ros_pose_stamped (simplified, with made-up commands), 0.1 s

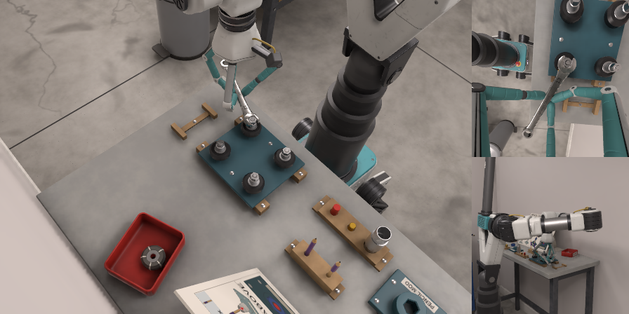R 353 -77 29, 0 7 -100, 93 -36 -3, 9, tips 0 -16 167, 5 5 166, -8 6 165. Camera 720 312 705, -36 -37 -86, -77 63 6
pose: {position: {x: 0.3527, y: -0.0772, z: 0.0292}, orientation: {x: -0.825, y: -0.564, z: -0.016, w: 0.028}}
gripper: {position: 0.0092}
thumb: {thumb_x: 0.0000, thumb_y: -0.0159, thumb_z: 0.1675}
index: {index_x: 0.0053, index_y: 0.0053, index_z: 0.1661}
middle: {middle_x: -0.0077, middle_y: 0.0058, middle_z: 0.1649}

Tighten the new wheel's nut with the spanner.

pose: {position: {x: 0.3543, y: -0.0775, z: 0.0292}, orientation: {x: -0.823, y: -0.567, z: -0.018, w: 0.025}}
gripper: {position: 0.0000}
thumb: {thumb_x: 0.0000, thumb_y: -0.0089, thumb_z: 0.1641}
index: {index_x: 0.0040, index_y: -0.0015, index_z: 0.1638}
middle: {middle_x: -0.0061, middle_y: 0.0019, middle_z: 0.1637}
